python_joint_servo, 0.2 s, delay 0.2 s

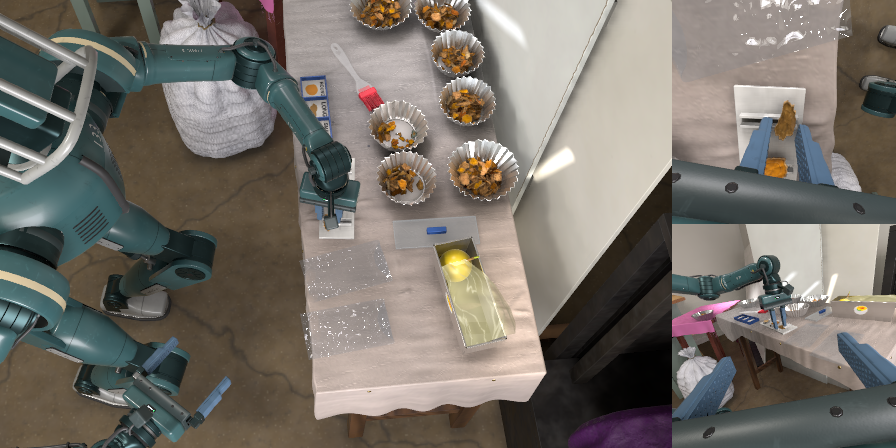R joints -38 51 29 128 -44 50 -82, 340 -237 150, 46 89 -7, 89 -46 7, 110. L joints 65 30 -66 88 -111 99 -40, 502 144 26, -1 -1 -100, -100 3 1, 26. Torso joints 245. Base. Camera 620 -572 1471, -6 43 -90, 99 17 1
right.servo_j([-0.658, 0.895, 0.501, 2.228, -0.762, 0.867, -1.429])
right.gripper.move(0.110)
left.servo_j([1.138, 0.525, -1.150, 1.542, -1.941, 1.734, -0.696])
left.gripper.move(0.026)
torso.move(0.245)
base.move(0.000, 0.000, 0.000)

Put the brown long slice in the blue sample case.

left.gripper.move(0.022)
